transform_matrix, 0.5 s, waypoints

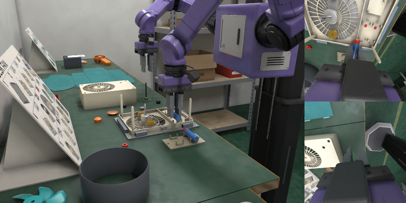R 428 -199 917, 0 0 -100, -97 -26 0, 22. L 404 208 860, 0 1 -100, -98 -20 0, 16. Base. Camera 606 964 1163, -16 -93 -32, -98 17 -1
right matrix: 0.257 -0.966 0.000 0.428 -0.966 -0.257 -0.004 -0.199 0.004 0.001 -1.000 0.917; gripper: 0.022
left matrix: 0.202 -0.979 -0.001 0.404 -0.979 -0.202 0.013 0.208 -0.013 -0.002 -1.000 0.860; gripper: 0.016
base: 0.000 0.000 0.000

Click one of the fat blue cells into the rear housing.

right matrix: 0.257 -0.966 0.000 0.428 -0.966 -0.257 -0.003 -0.199 0.003 0.001 -1.000 0.918
left matrix: 0.201 -0.980 -0.002 0.394 -0.980 -0.201 0.006 0.156 -0.006 0.001 -1.000 0.854; gripper: 0.000
